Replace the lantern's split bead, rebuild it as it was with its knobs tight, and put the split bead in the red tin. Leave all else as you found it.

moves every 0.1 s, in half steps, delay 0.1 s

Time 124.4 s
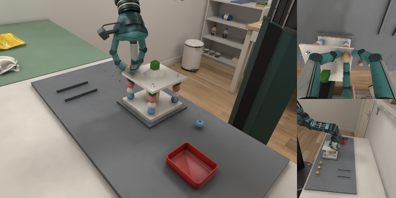C534 R489568395501600501482499598031t500476652i520512652m479512652e544510438

R503500499499618502500t500503501i497498501m503498501
R501498498498616499500
R501498498497592501500t500505500i495497500m505497500
R501500498499554502500i498499499m502499499
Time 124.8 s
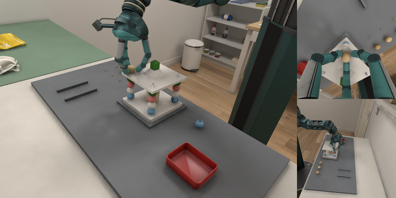C534 R489568395501600500560499580027t500478653i519511653m481511653e556516440

Rt500506498i492496497m508496497
R500502500500496500500t500511495i486492492m514492492
R500502500500460500500t500514493i482490490m518490490
R500500500501418498500
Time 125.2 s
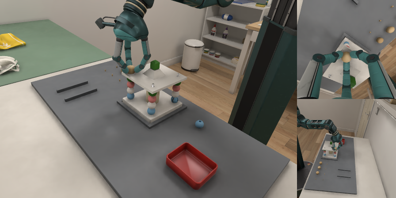C534 R489568395500600500568500574021t500481652i516509652m484509652e559517440

R500500500501392498500
R500500500500384500500t500515493i482490490m518490490
R500500500500382500500i482489489m518489489
R500500500500382500500
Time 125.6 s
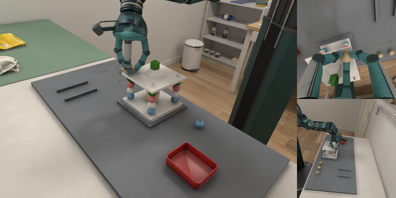C534 R489568395500600501499499600020t500481652i515509652m484509652e551514440

R500500500498382499500
R500500500499382497500i483490490m517490490
R500500500501400498500t500507497i491495496m509495496
R502498501500426500500t500499500i500500501m500500501
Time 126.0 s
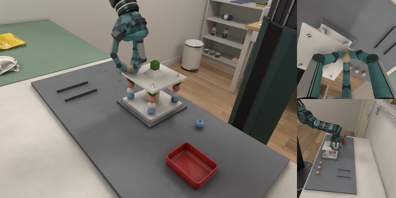C534 R489568395500600500425500566020t500481652i515509652m484509652e537504434

R502498501500456500500i501500500m499500500
R502500501t500499500i501501500m499501500
Rt500498500i501501499m498501499
Rt500497500i502501499m497502500
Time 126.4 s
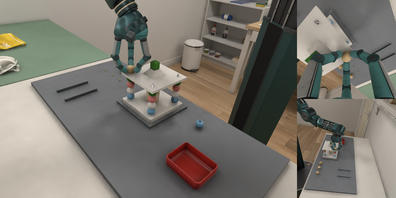C534 R489568395500600500410500544025t500479652i518510653m483510652e532498430

R500500500500500500500t500495500i505503499m495503500
Ri506503500
R500500500500508500500i504502500m497502500
R498500499500528500500t500499500i501501501
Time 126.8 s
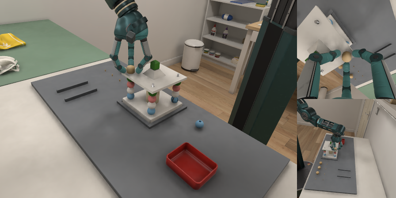C534 R489568395500600500410500545035t500474652i523513652m478513652e532498430

R500500500500556500500
R499500502500586500500
R502500501500606500500
R502500501500616500500
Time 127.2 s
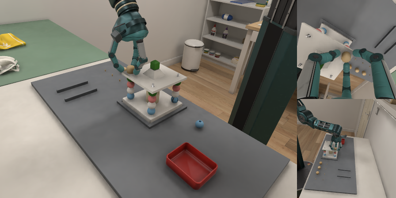C534 R489568395500600501440500580037t500473652i523514653m477513652e537504434

R502500501500618500500
R502500501499618502500
R501500498499616502500t500505500i495497500m504498500
R501500498500616500500m508495500
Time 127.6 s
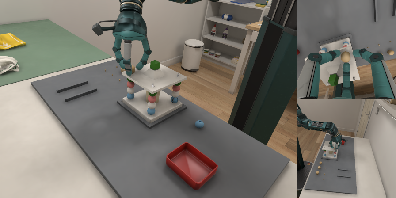C534 R489568395501600501520499598036t500474652i523513653m477513652e550514440

R501500498500600500500t500505500i495497500m504498500
R501500498499564502500t500505500i495497500m504498500
Rt500503500i498499500m501500500
R500500500500498500500t500504498i493496497m507496497
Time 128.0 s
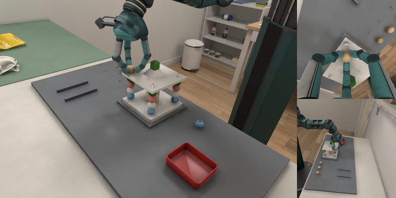C534 R489568395500600500571500571024t500480653i517510653m482510653e558517440

R500502500500468500500t500508495i488493493m513492493
R501502503501428498500t500510495i486492492m515491492
R499500502501396498500t500509496i487493493m514492493
R500500500500384500500t500510496i487493493m514492493
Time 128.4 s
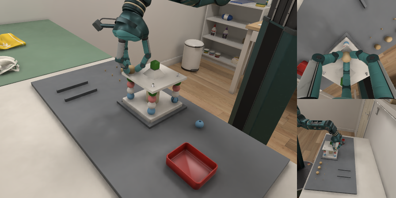C534 R489568395501600501544499590021t500481651i516509652m484509652e557517440

R500500500500380500500t500512495i485491492m516491492
R499498502498380499500t500513494i483490490m518490490
R499498502499382497500i482490489m518489489
R497500501501382498500
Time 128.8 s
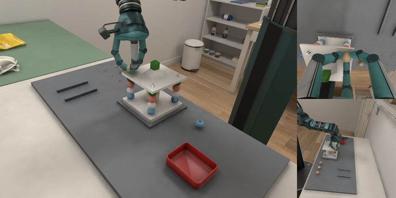C534 R489568395500600501462499592020t500481651i516509652m484509651e545510438

R500498500501394498500t500508497i490494495m510494495
R500498500499420497500t500501500i499500500m501499500
R500498500501460498500t500499500i501500500m499500500
R500500500500504500500t500498500i501501500m499501500
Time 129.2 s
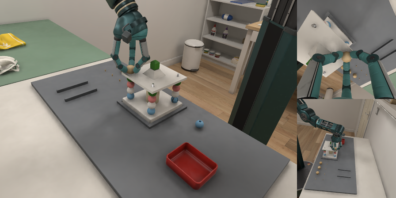C534 R489568395500600500413500550022t500480652i517510652m483510652e533499431

R500500500500548500500t500498499i501501499m499501499
R499500502500586500500t500498500i502501500m498501500
R500500500500608500500t500495500i505503500m496503500
R502500501500616500500
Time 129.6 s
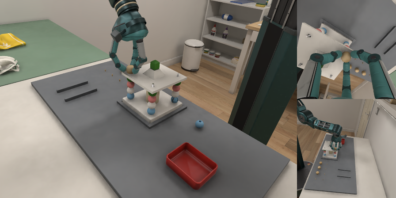C534 R489568395500600501440500580027t500478652i518511652m481511652e537503434

R502500501500618500500m497502501
R502500501499616502500i502501501
R503500499499616502500t500504501i497498501m503498501
R503500499500616500500t500509501m504497500
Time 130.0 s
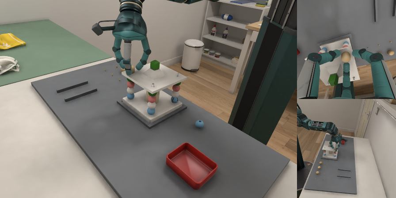C534 R489568395500600501519499598036t500474652i523513652m477513653e550514440

R501500498500600500500t500504501i495497500m505497500
R499500497499564502500t500505500i495497500m505497500
R500500500499526502500t500503498i497498498m503498498
R502500501500500500500t500509496i490494495m510494495
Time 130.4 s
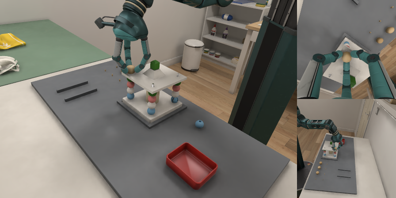C534 R489568395500600500571500571024t500480653i518510653m482510653e558517440

R502502501501468498500t500514493i483490490m517490490
R502500501501426498500t500517492i480489489m520489489
R502500501500396500500m519489489
R502500501500384500500
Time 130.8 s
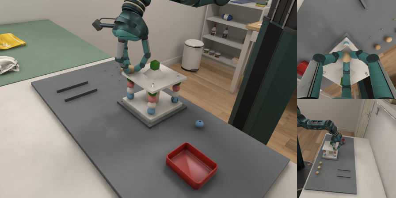C534 R489568395501600500543499590020t500482652i516509652m484509652e556517440

R501500503500382500500
R499500502501382498500
R499500502501382498500
R499500502501382498500
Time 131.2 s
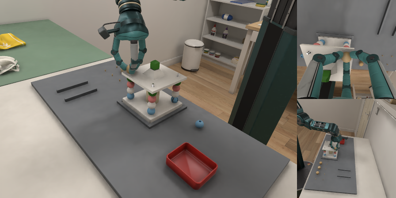C534 R489568395500600501462499593020t500482652i516509652m484509652e545510438

R499500502499394497500t500509496i490494495m511494495
R499500502501420498500t500501500i499499500m501499500
R502500501500460500500t500499500i501500500m499500500
R502500501500506500500t500499500i501501500m499501500
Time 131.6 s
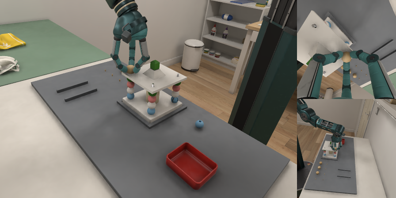C534 R489568395500600501413500549022t500481653i517510652m483510652e533499431

R499500502500548500500t500498499i501501499m499501499
R499500502500586500500t500497499i502501499m498501499
R500500500500608500500t500494500i505503500m495503500
R500500500499616502500
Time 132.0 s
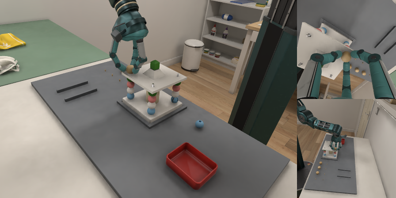C534 R489568395501600501440500580027t500478652i519511651m481511651e537503434

R500500500499618502500
R503500499500618500500
R503500499500616500500t500504500i496498500m504498500
R501500498500616500500i494496500
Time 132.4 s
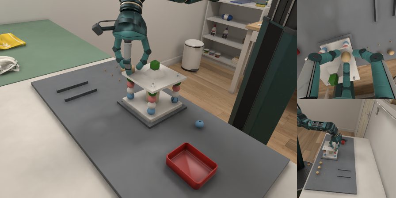C534 R489568395501600501519499598036t500474652i523513652m478513652e550514440

R501500498499600502500t500505500i496498500
R501498498499564502500t500504500i496498500m504498500
R501500498499530502500t500504500i496498500m504498500
Rt500502500i499499500m501499500
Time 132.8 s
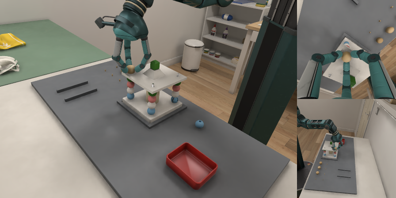C534 R489568395500600500571500570024t500480652i518510652m482510652e558517440

Rt500505498i493496497m506496497
Rt500510495i486492492m514492492
Rt500515492i480489488m519489488
hold
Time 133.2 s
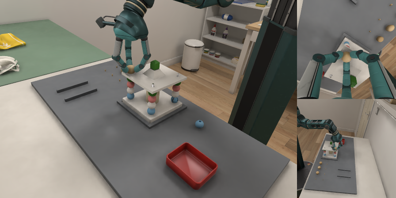C534 R489568395500600500572500569020t500482652i516509652m484509651e559517440

R500500500m517490490
R500500500500494500500
R500500500500482500500
R500500500501446498500
R500500500501408498500
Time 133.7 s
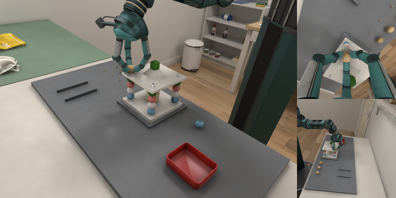C534 R489568395500600500568500573020t500482651i516509651m484509651e559517440

R499500502501388498500
R499500502498384499500
R500500500498382499500
R500500500498382499500
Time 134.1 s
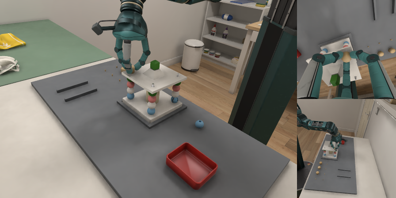C534 R489568395500600501503499600020t500482651i516509651m484509651e550513439

R500500500500382500500
R500500500500386500500t500511495i485491492m513492493
R500500500501408498500t500504498i494497497m505497497
R500500500501436498500t500499500i501500500m499500500
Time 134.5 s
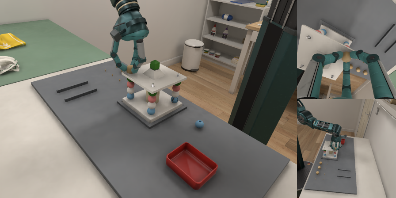C534 R489568395499600500428499570020t500482651i516509651m484509651e537503434

R500500500500482500500t500499500
R500500500500526500500t500498500i501501500m499501500
R499500502500570500500t500498500i502501500m499501500
R499500502500600500500t500496500i504503500m496502500
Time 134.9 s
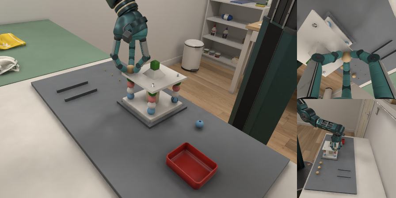C534 R489568395500600501417500555024t500479652i517510652m482510651e534500432

R502500501500614500500t500495500i505503500m495503500
R502500501500616500500m496502501
R502500501499616502500t500498501i502501501
R503500499499618502500t500501501i499500501m500500501
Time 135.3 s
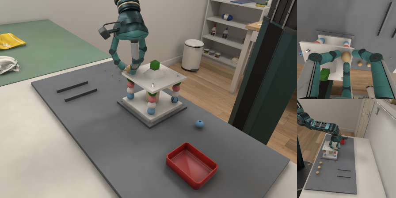C534 R489568395501600501477499597034t500474652i522513652m478513652e545510438

R503500499500618500500t500507500i494496500m504498500
R501500498500612500500t500505500i496497500
R499500497499582502500t500505500i495497500m504498500
R501500498499544502500t500504500i496498500m504498500
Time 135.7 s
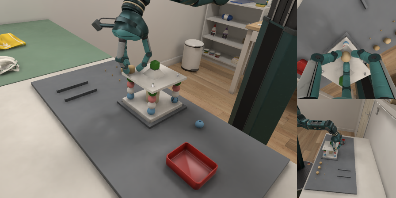C534 R489568395501600501556499583027t500479652i519511652m480512652e557517440

R500500500499510502500t500504500m504498500
R502500501500486500500t500503499i496498498m503498499
R502502501501448498500t500508496i488493494m510494495
R502502501501410498500t500514493i481489489m518490490
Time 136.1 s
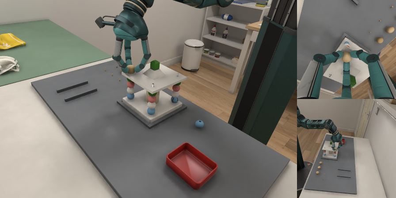C534 R489568395500600500568500573023t500481653i517510653m482510653e559517440

R500500500500388500500t500516492i480488488m518489489
R500500500500382500500
R500500500500382500500
R500500500500382500500
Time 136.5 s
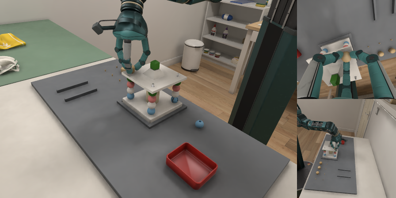C534 R489568395500600501503499600020t500482652i516509652m484509651e550513439

R500500500501382498500
R500500500501386498500t500512494i485491491m514492492
R500500500499408497500t500505498i494496497m505497498
R500500500498436499500t500499500i501500500m499500500
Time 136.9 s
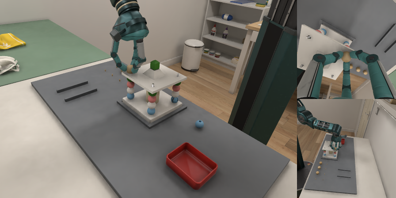C534 R489568395500600501428499570020t500482652i516509652m484509651e537503434

R502500501500482500500t500499500
R502500501500526500500t500498500i501501500m499501500
R500500500500570500500t500498500i502501500m499501500
R500500500500598500500t500495500i505503500m496502500
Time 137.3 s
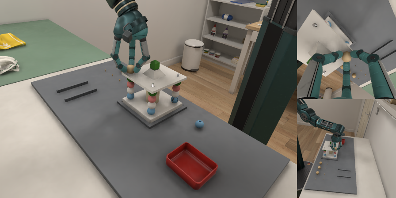C534 R489568395500600500417500555024t500480652i518510653m482510652e534500432

R500500500500614500500t500494500i505503500m495503500
R499500502500618500500t500496500
R502500501500618500500t500498500
R503500499499616502500t500502500i498499500m501499501
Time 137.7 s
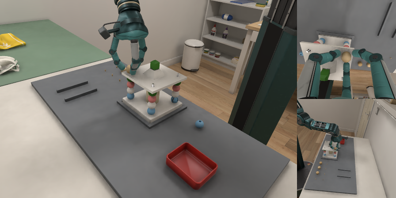C534 R489568395501600501478499598035t500474652i522513653m478513652e545510438

R503500499499616502500t500505500i495497500m507496501
R501500498500612500500m505497500
R501500498499582502500t500505500i495497500m505497500
R499500497499544502500t500505500i496497500m504498500
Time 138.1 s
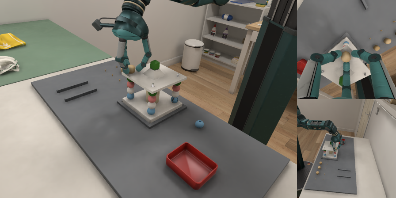C534 R489568395501600500556499583027t500478652i519511653m482511653e557517440

R500500500500512500500t500502499i497498498m504498498
R500500500500488500500t500507497i490494495m510494495
R501502503501446498500t500511494i484491491m517490490
R501500503501408498500t500513494i483490490m518490490
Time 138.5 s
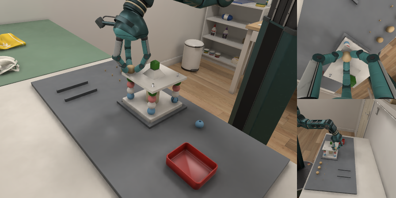C534 R489568395500600500568500573022t500480652i517510652m483510653e559517440

R499500502500388500500t500513494i482490490m518490490
R499500502500382500500t500514494i481489489m519489489
R499500502500380500500
R499500502501382498500
